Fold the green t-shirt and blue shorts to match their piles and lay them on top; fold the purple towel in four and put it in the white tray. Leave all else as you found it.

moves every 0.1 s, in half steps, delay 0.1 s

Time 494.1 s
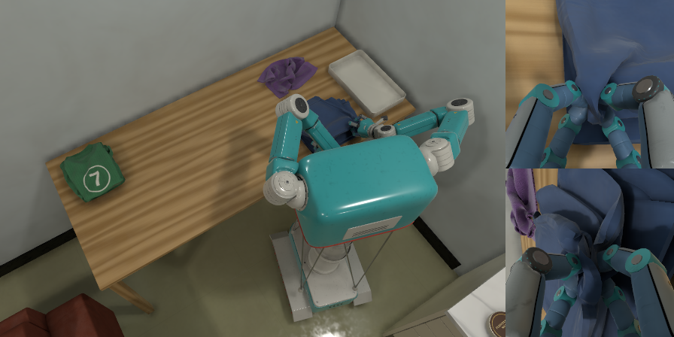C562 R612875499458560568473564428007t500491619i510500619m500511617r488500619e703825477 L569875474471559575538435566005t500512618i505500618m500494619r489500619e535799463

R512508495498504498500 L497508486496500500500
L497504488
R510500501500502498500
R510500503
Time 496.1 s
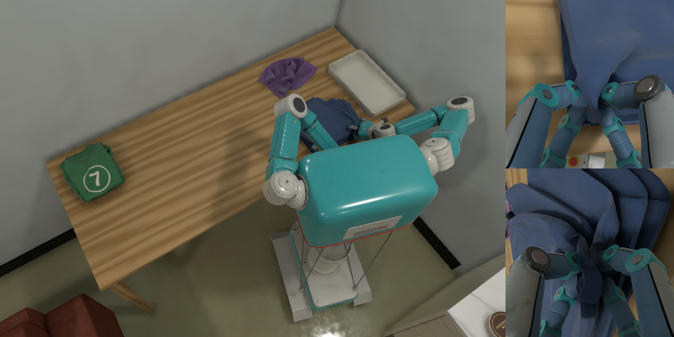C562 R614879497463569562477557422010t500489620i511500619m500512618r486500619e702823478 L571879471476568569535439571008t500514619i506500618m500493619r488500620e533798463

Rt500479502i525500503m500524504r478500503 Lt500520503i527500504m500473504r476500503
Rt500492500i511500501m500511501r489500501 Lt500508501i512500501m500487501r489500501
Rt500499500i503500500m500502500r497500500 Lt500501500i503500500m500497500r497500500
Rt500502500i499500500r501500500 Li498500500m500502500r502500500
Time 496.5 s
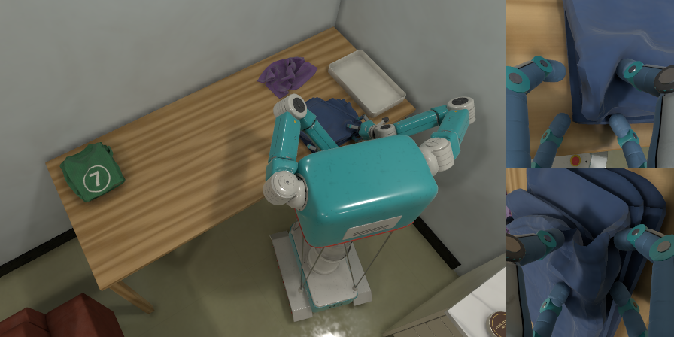C562 R615879497464569562476558422060t500463623i536500623m500536623r464500623e702823478 L570879471476568569535440572060t500538624i536500623m500464623r464500623e533798463

Lt500494498i491500498m500509498r509500498
Rr501500500 Lt500490497i485500496m500515496r515500496
Rr501500500 Lt500490498
Lt500495499i494500499m500506499r506500499
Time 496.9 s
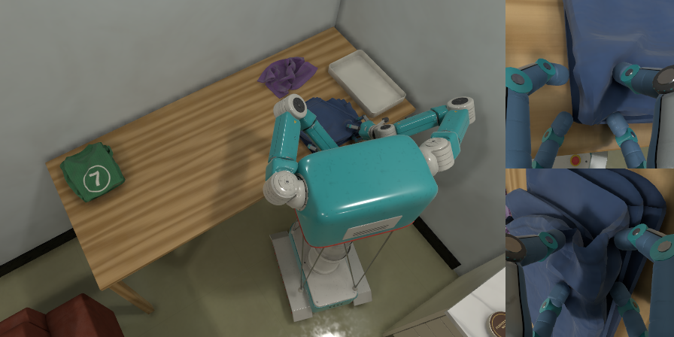C562 R615879497464569562476558422057t500465623i535500623m500535623r465500623e702823478 L570879471476568569535440572047t500532622i528500622m500472622r471500622e533798463

Lt500498501i499500501m500501501r501500501
Li501500502m500499502
Lt500500501i502500502m500498502r499500502
Li501500501m500499501r499500501
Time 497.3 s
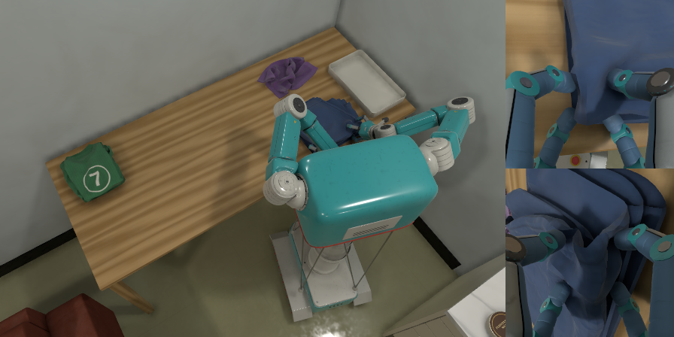C562 R615879497464569562476558422057t500465623i535500623m500535623r465500623e702823478 L570879471476568569535440572036t500527622i523500621m500477621r477500621e533798463

hold
hold
Li501500500
Lm500499500
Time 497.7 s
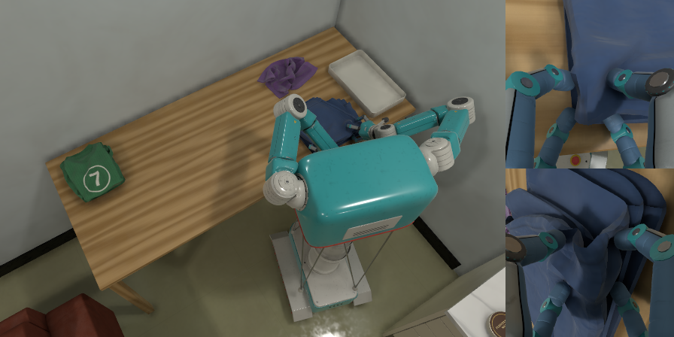C562 R615879497464569562476558422057t500465623i535500623m500535623r465500623e702823478 L570879471476568569535440572037t500527622i524500622m500476622r476500622e533798463

Lm500499501r499500501
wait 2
Li500500501
L500498500
L498498502
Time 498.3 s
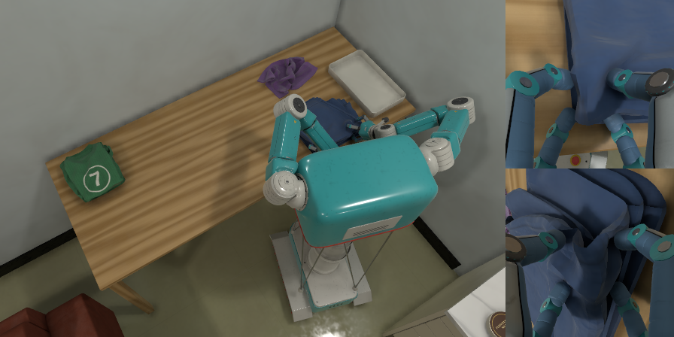C562 R615879497464569562476558422057t500465623i535500623m500535623r465500623e702823478 L570879471476568569535440572039t500527622i525500623m500475623r475500623e533798463

hold
hold
hold
Le498508500
Le484520503
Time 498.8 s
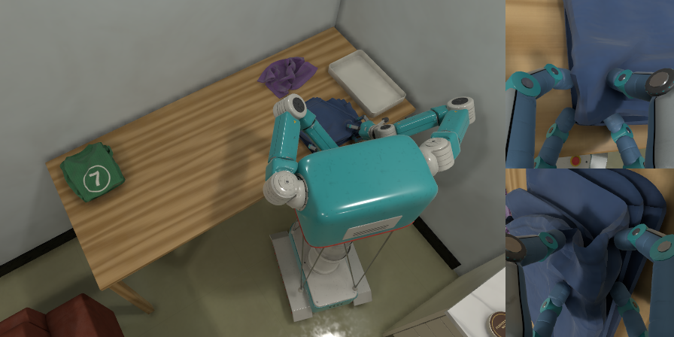C562 R615879497464569562476558422057t500465623i535500623m500535623r465500623e702823478 L570879471476568569535440572039t500527622i525500623m500475623r475500623e533798464

Le476534502
L500498498498500500500e472536502
R500498498498500500500 L500498496e478530500
R502498496 L501498494496500498500e482518500
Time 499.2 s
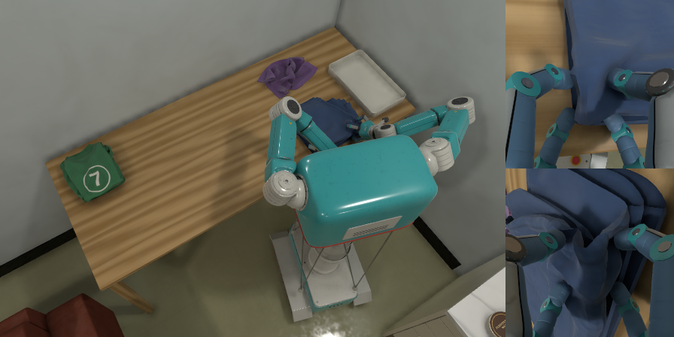C562 R615879497464569562476558422057t500465623i535500623m500535623r465500623e702823478 L570879471476569568535440572039t500527622i525500623m500475623r475500623e528804464

R505496494496500498500 L503496494492500495500e484506501
R505496490496500496500 L503494492490500495500
R505494488494500495500 L505492490487502493500
R507496487492500497500 L505492490485502491500
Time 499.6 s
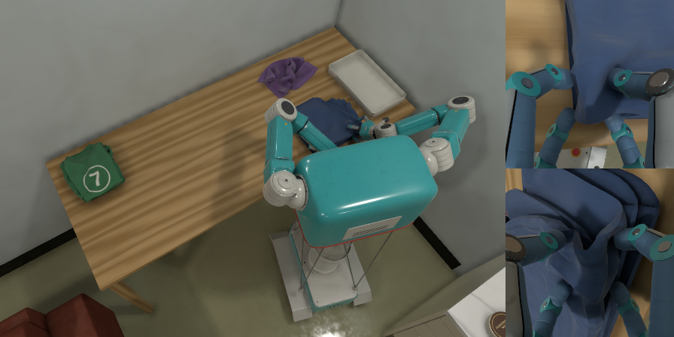C562 R616879496465571561477556421057t500465623i535500623m500535623r465500623e703822478 L570879470478573565533443575039t500527622i525500623m500475623r475500623e525806464

R509494487492500495500 L505490490483502490500e464508499
R509492485492500495500 L505490490483502490500t500501501i503500500m500497500r497500500
R507492487492500495500e509512489 L503492492485500491500t500508501i510500500m500490500r490500500
R507494491492500495500e516534477 L503492494489500493500i509500500r491500500
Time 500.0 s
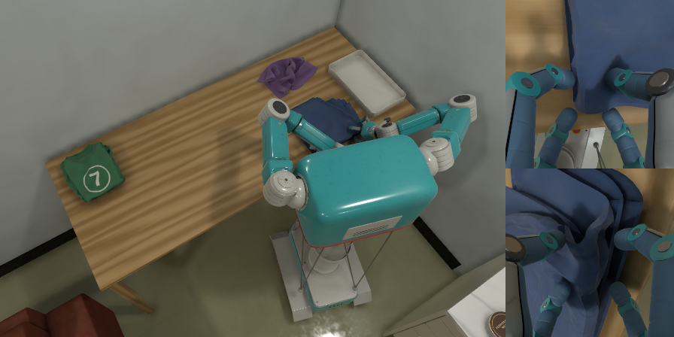C562 R618879493467576556479552417057t500465623i535500623m500535623r465500623e703819479 L572878467484582555531451581039t500527623i526500623m500475623r474500623e518806464

R499494488492498495500e513574461 L503494494490502495500
R495492488492498495500e508620432 L503494494492502495500
R511492491490502495500e506630412 L501492494489500493500
R522486496487504493500e495578443 L501486494483500490500
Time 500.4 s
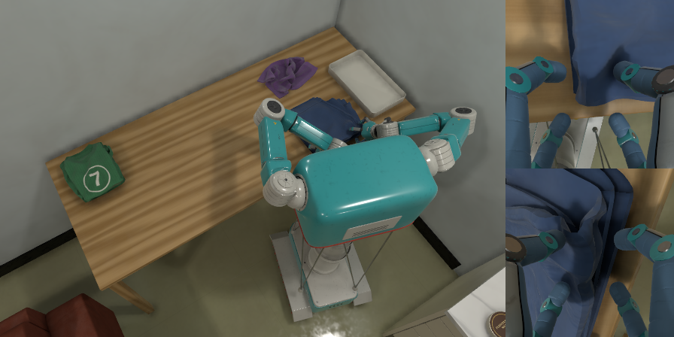C562 R618878491469580551482548414057t500465623i535500623m500535623r465500623e706835470 L572877466488586549529456585056t500535623i534500623m500466623r466500623e514806464

R514478495481502488500e486518499 L500480496477502486500e453504492
R504466498479500488500 L496470500475502486500e443502491
R502458502481500488500 L494462501475502486500e449492489
R506454503481500488500 L496456502475502486500e449480489
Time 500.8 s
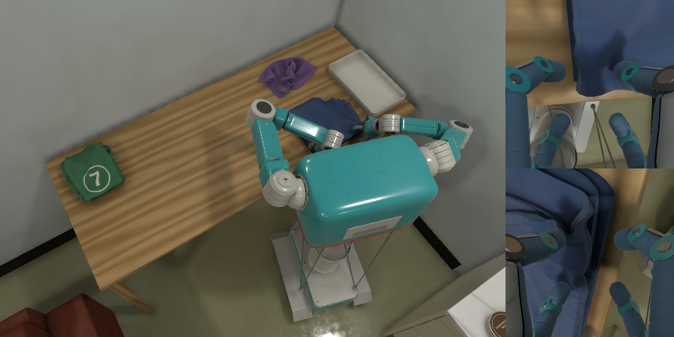C562 R621874490476588541484538409057t500465623i535500623m500535623r465500623e704843466 L572873465497594535526467591056t500535623i534500623m500465623r465500623e505806462

R506452503481502488500 L494456503479502488500
R504456504487504493500 L492458503
R501460506490506497500e492464527 L492462503
R503462506492506497500e498450528 L490462501
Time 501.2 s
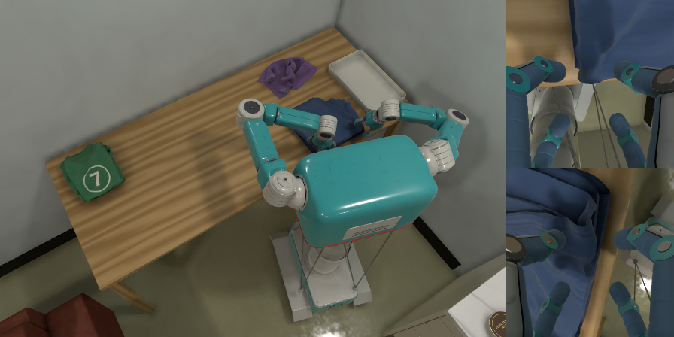C562 R622864491483594529485527405057t500465623i535500623m500535623r465500623e699837474 L571865466505598521525478594056t500535623i534500623m500465623r465500623e497801460

R503462510494506497500e500444526 L486464503502500502500
R501462512494506497500e498448522 L484464505502500504500
R501462514492506497500e494458520 L482464504502500504500
R499464516492508497500e492458519 L479464506
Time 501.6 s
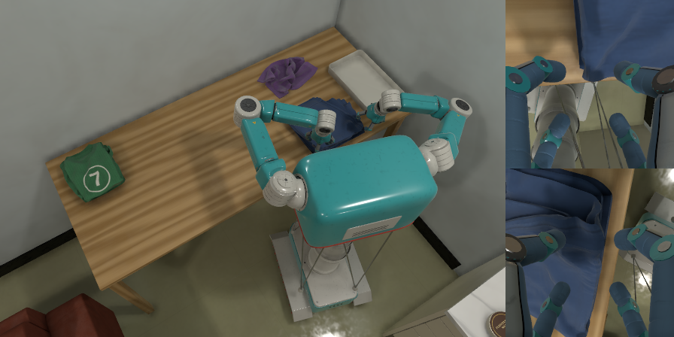C562 R622857493486596525481522404057t500465623i535500623m500535623r465500623e699826480 L568857467503598522526478594056t500535623i534500623m500465623r465500623e494796459

R497466516494508497500e494456518 L475466508502500502500
R496464520494506497500e495462516 L473466510504498504500
R498466522492506497500e495462514 L471468509
R498466524492506497500e493458513 L471466509502500502500
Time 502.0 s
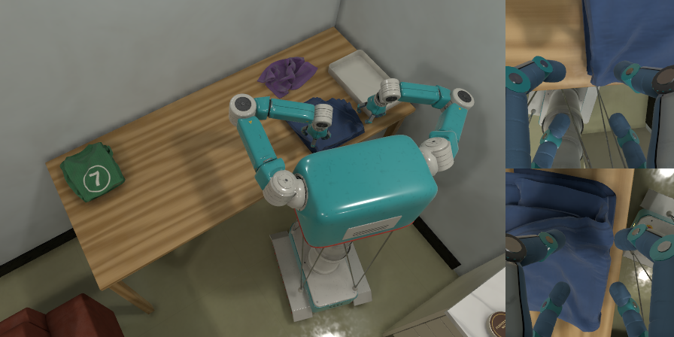C562 R622850497490597520476517404057t500465623i535500623m500535623r465500623e697817484 L563850469501597524526477594056t500535623i534500623m500465623r465500623e490791457

R496468524494506497500e487462513 L467468511502500502500
R496470526494506497500e489464511 L465470511502500504500
R496472526492506497500e487462511 L467470511
R496474526494506497500 L467472511502500502500
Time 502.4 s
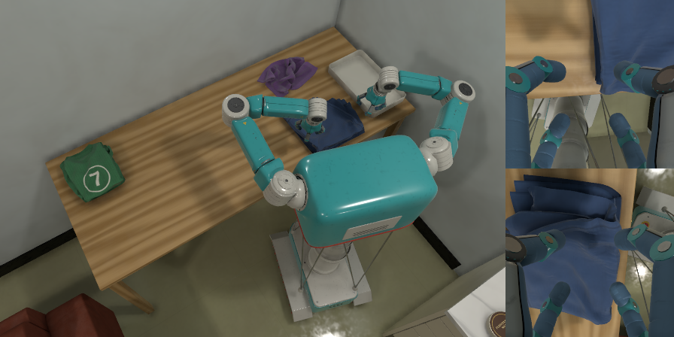C562 R621843502492598515472513405057t500465623i535500623m500535623r465500623e695808486 L556844472499597525526476594056t500535623i534500623m500465623r465500623e484786453

R494478524496506500500 L469476509
R494480522496504500500 L471478509502500502500
R496482518496504498500 L475482508
R497486514496504498500e492488505 L479486506
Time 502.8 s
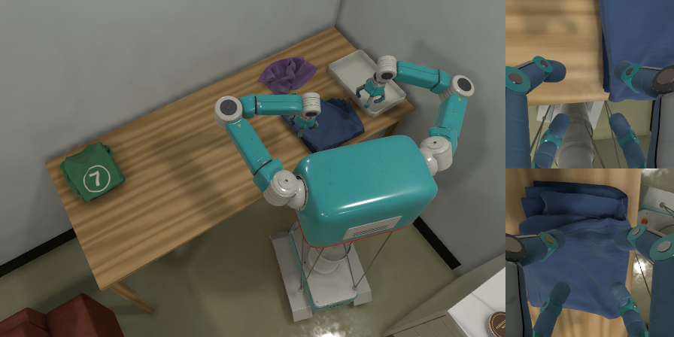C562 R620839508494599512468509406057t500465623i535500623m500535623r465500623e692804488 L549839474498597526527476593056t500535623i534500623m500465623r465500623e478784449

R497488512e494482503 L482488504500498502500
R499490510498502500500e496478502 L488490503
R499492506e500482500 L492492503
hold
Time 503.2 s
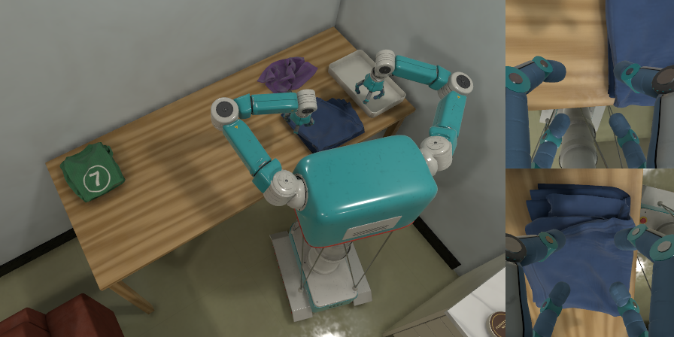C562 R620837511495599509466507406057t500465623i535500623m500535623r465500623e690801489 L545837476496597526526476593056t500535623i534500623m500465623r465500623e475782447

hold
hold
L500496498
R500496498
B505500500
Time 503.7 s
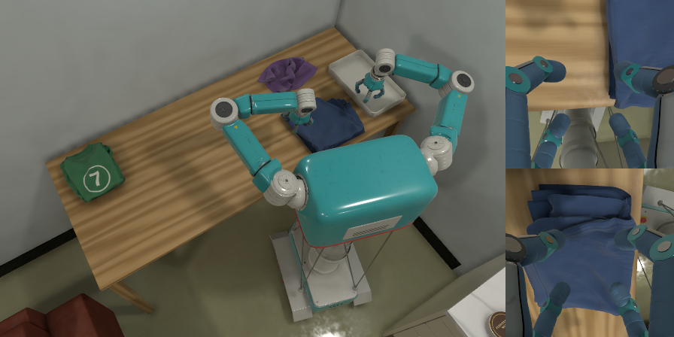C562 R620836511495599509466507406057t500465623i535500623m500535623r465500623e690799489 L544836476496597526526476593056t500535623i534500623m500465623r465500623e475782447

B518500500
B532500500
L497502508500500500500 B538500500
B534500500
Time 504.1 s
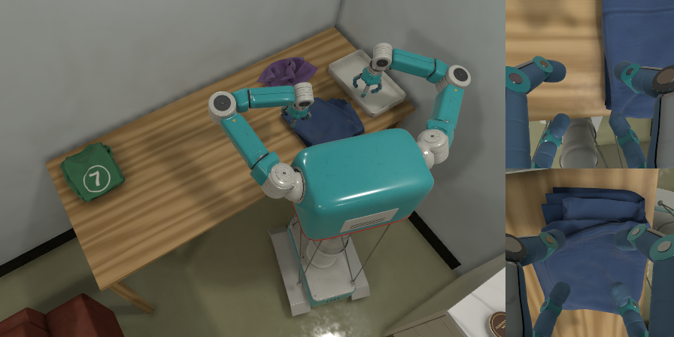C562 R617836521495599509466507406057t500465623i535500623m500535623r465500623e688799496 L542836485496596526526476593056t500535623i534500623m500465623r465500623e473782454

B522500500
hold
R503494492
hold
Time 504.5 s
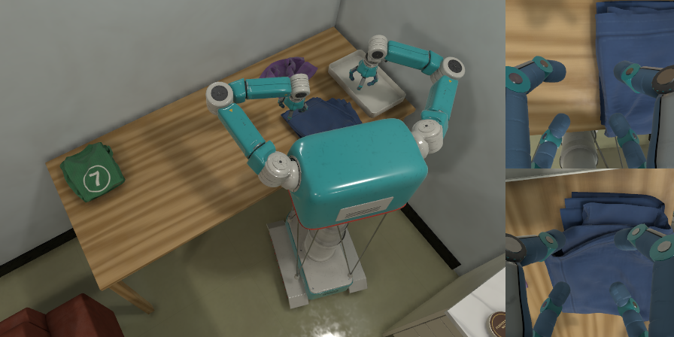C562 R616836528495599509466507406057t500465623i535500623m500535623r465500623e686799506 L540836492496596526526475593056t500535623i534500623m500465623r465500623e471782463

hold
hold
hold
hold
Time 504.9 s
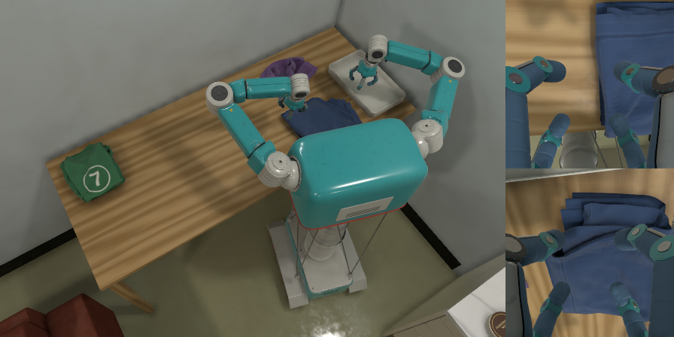C562 R615836528495599509466507406057t500465623i535500623m500535623r465500623e686799506 L540836493496596526526475593056t500535623i534500623m500465623r465500623e471782464

hold
hold
L499498506504502502500t500494500i495500500m500505500r505500500
L500500518508502505500
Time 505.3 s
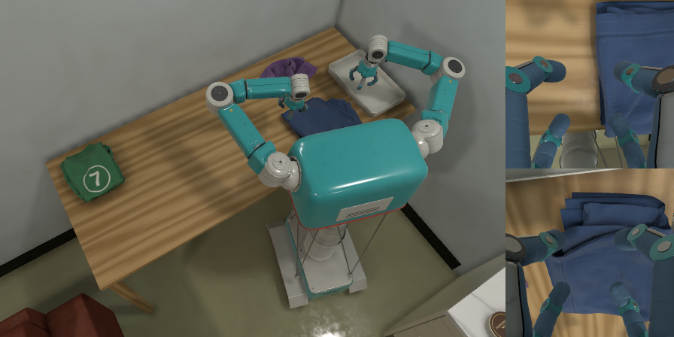C562 R616836528495599509466507406057t500465623i535500623m500535623r465500623e686799506 L540836493496596527526475593056t500535623i534500623m500465623r466500623e471782463

L499502532511504507500i495500500m500505500r505500500
L498502544515506509500t500496499i495500499m500504499r505500499
L497502556521508512500t500492498i488500497m500511497r512500497
L498504564525510514500t500501500i499500500m500501500r501500500
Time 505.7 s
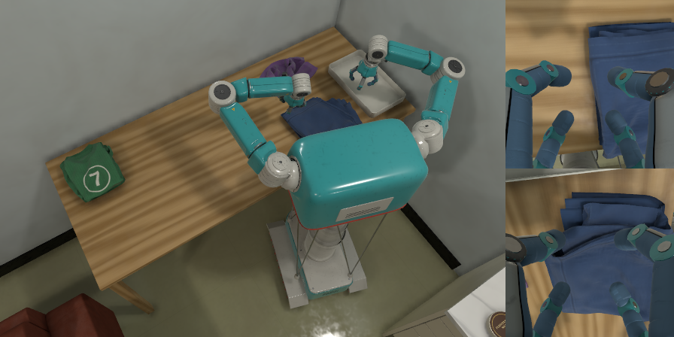C562 R616836528495599509466507406057t500465623i535500623m500535623r465500623e686799506 L540837501492593536531468589043t500528623i528500623m500471623r472500623e473783465

L498506568525510514500t500503501i503500501r497500501
L498506568525510514500t500504501
L496506568525510514500
L496504568527510514500i501500500r499500500
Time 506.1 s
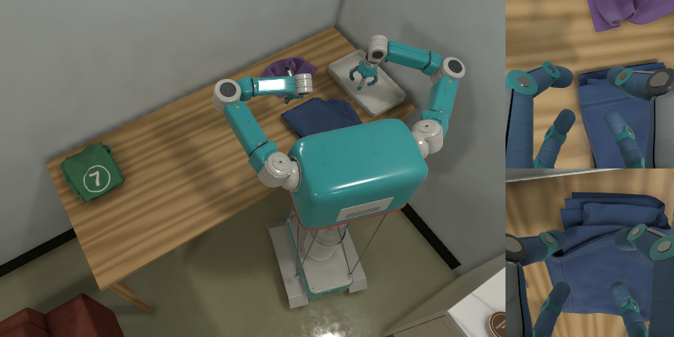C562 R616836528495599509466507406057t500465623i535500623m500535623r465500623e686799506 L539839517486583553542456580043t500529623i528500623m500472623r472500623e477784468

L498506568527510514500
L498506568525510514500e517508512
L496506568525510514500
L496504566525510514500
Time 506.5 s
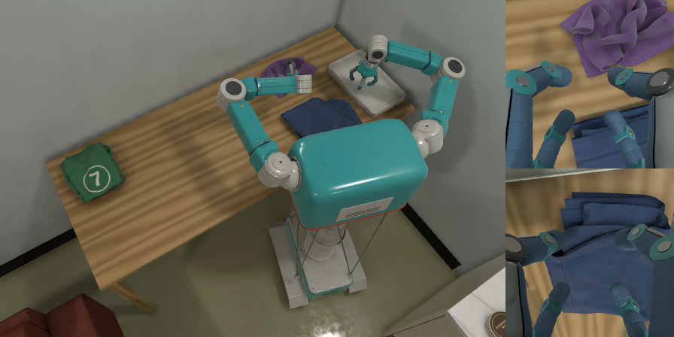C562 R616836528495599509466507406057t500465623i535500623m500535623r465500623e686799506 L538840533482570569553448567044t500529623i528500623m500472623r471500623e481787471

L497506558523510512500
L498504550519508510500
L499502536513506507500
L500498522510504505500
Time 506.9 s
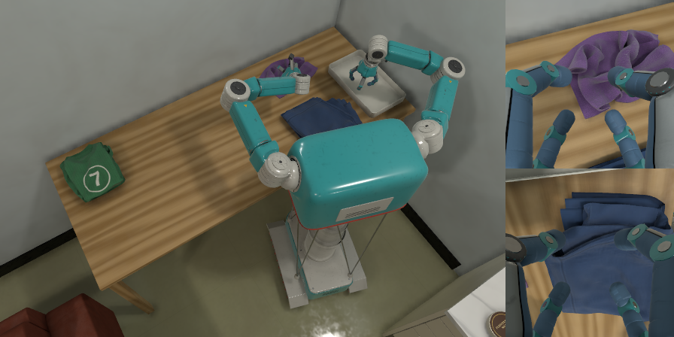C562 R616836528495599509466507406057t500465623i535500623m500535623r465500623e686799506 L538842545482557580561443555044t500529623i528500623m500472623r471500623e484790473

L499498510
L500498502502500502500
hold
hold
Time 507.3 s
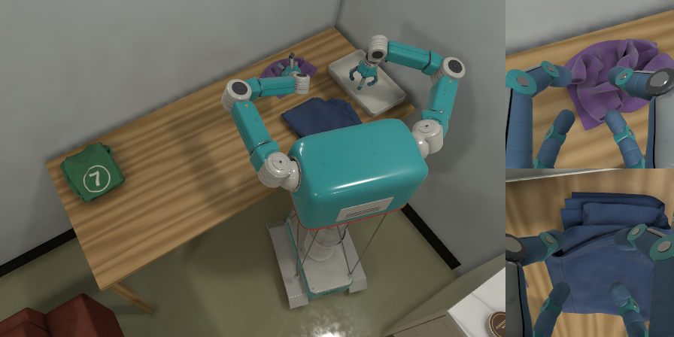C562 R615836528495599509466507406057t500465623i535500623m500535623r465500623e686799506 L538842548481554582563443552044t500529623i528500623m500472623r471500623e485791474

hold
hold
L498502500496500498500t500495500i495500500m500504500r505500500
L498508502492502497500
L496516504486502499500t500499500i499500500m500501500r501500500
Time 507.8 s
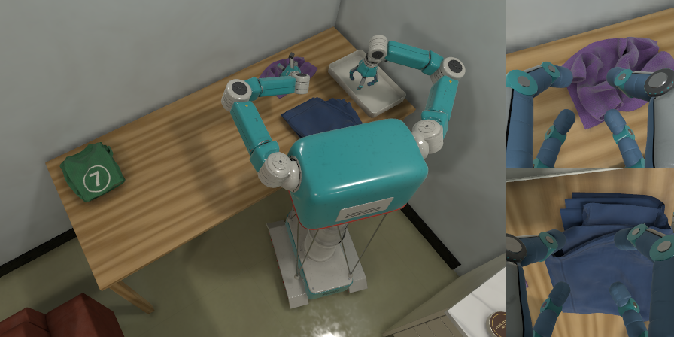C562 R616836528495599509466507406057t500465623i535500623m500535623r465500623e686799506 L538843548482556581563443553040t500526623i527500623m500473623r473500623e485791474

L493524505482504498500t500493498i490500497m500510497r510500497
L493532507476504498500t500499500i499500500m500502500r501500500
L491536509470504497500t500495498i493500498m500506498r507500498
L493538509468506497500t500502500i503500501m500497501r497500501
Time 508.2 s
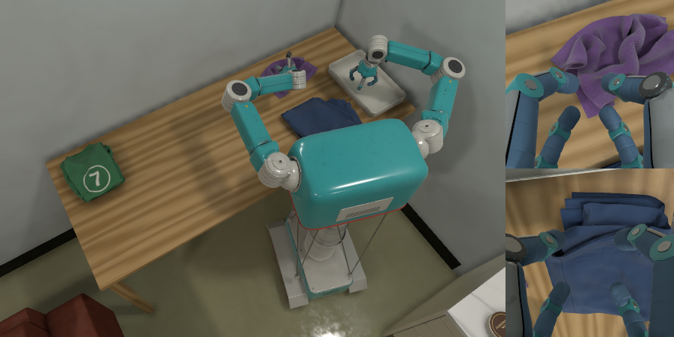C562 R615836528495599509466507406057t500465623i535500623m500535623r465500623e686799506 L536849549484568571563452560030t500522623i521500622m500479622r479500622e485793474

L493540507468508497500t500502501e513508507
L493540507468506495500e519510510
L495540508468506495500
L497540506468506497500
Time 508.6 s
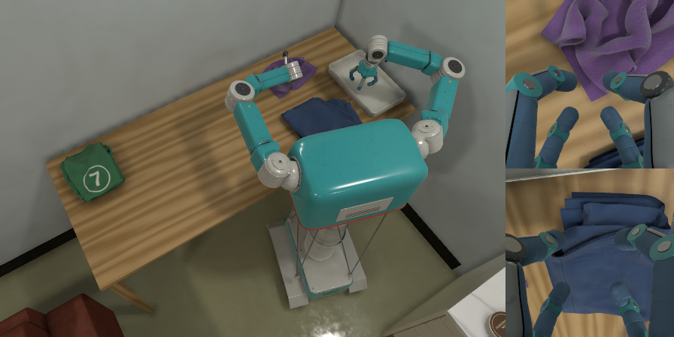C562 R615836528495599509466507406057t500465623i535500623m500535623r465500623e686800506 L535859551489584554565465567034t500524623i523500623m500477622r477500623e488794475

L496542504468506497500m500500501
L498538504468506497500
L498538502468508495500
L500538502470510495500
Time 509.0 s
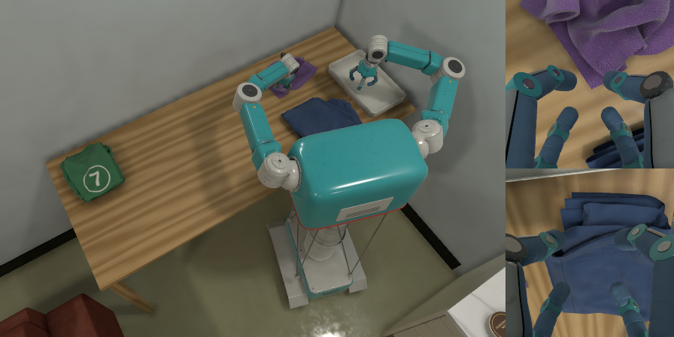C562 R615836528495599509466507406057t500465623i535500623m500535623r465500623e686799506 L534868552493595532568481571034t500524623i523500623m500476623r476500623e494800478

L500538502472512496500
L500534502476510496500
L502526502480508494500
L500518500486506497500
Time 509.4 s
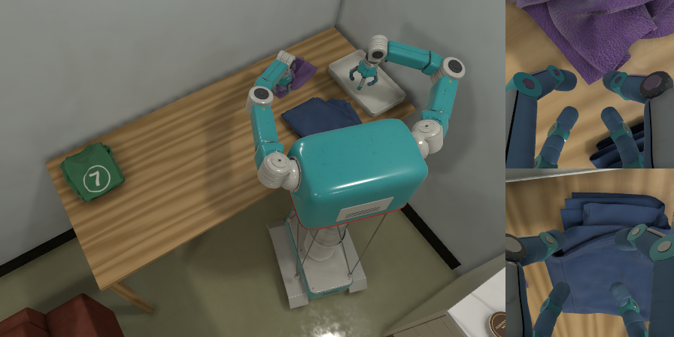C562 R616836528495599509466507406057t500465623i535500623m500535623r465500623e686799506 L534877553499599513573492568034t500524623i524500623m500476623r476500623e506808480

L500510498492506499500
L498502498496502500500
hold
L500498500500500500500
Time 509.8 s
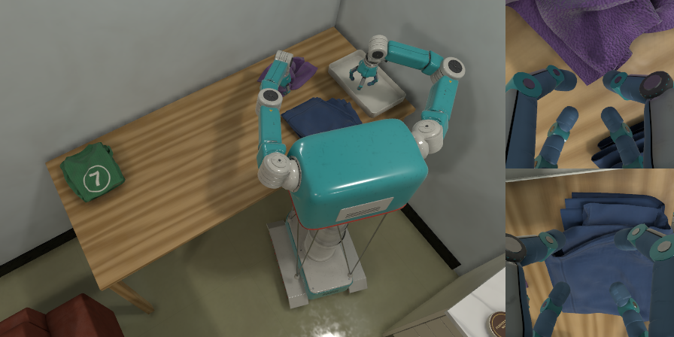C562 R616836528495599509466507406057t500465623i535500623m500535623r465500623e686799506 L534879553500600507574495567034t500524623i524500623m500476623r476500623e515812480

hold
hold
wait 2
L500494498
hold
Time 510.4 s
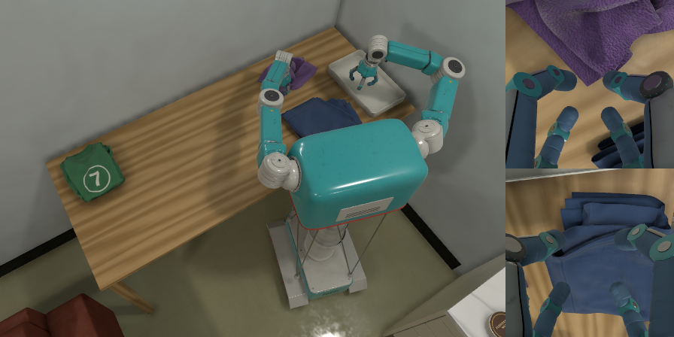C562 R615836528495599509466507406057t500465623i535500623m500535623r465500623e686799506 L535879553501600507575495566034t500524623i524500623m500476623r476500623e516812480

hold
hold
L498500496500504500500t500497499i498500500m500503499r502500500
L499502494500510500500t500493497i491500497m500510496r509500497
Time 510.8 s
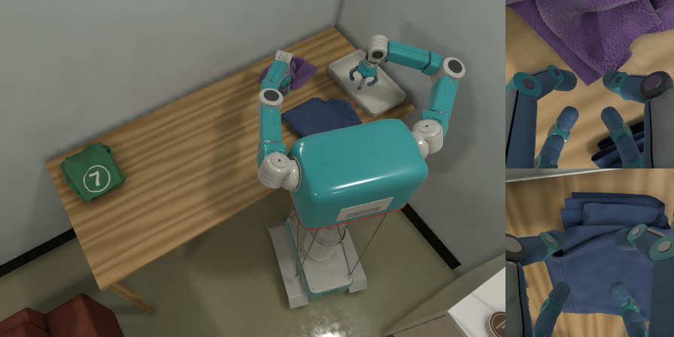C562 R616836528495599509466507406057t500465623i535500623m500535623r465500623e686799506 L535879553500600507575495566034t500524623i523500623m500476623r476500623e515812480

L499506492500516502500t500497499i498500499m500504499r502500499
L499510490500520502500t500494498i492500497m500509497r508500497
L497514488498524502500t500503502i503500502m500496502r497500502
L497516488498526502500
